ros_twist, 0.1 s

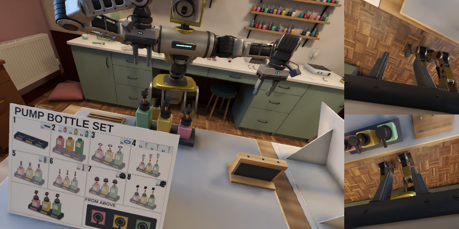R 293 -174 306, 0 1 -100, -18 -98 -1, 38. L 300 360 223, 0 0 -100, 2 -100 0, 52. Base. Camera 899 -98 533, -78 9 -62, 2 99 11

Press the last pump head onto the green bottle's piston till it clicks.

right_twist: {linear: {x: -0.009, y: -0.007, z: 0.006}, angular: {x: 0.00, y: 0.00, z: 0.00}}
right_gripper: {position: 0.038}
left_twist: {linear: {x: 0.000, y: 0.000, z: 0.000}, angular: {x: 0.00, y: 0.00, z: 0.00}}
left_gripper: {position: 0.052}
cmd_vel: {linear: {x: 0.000, y: 0.000}, angular: {z: 0.00}}
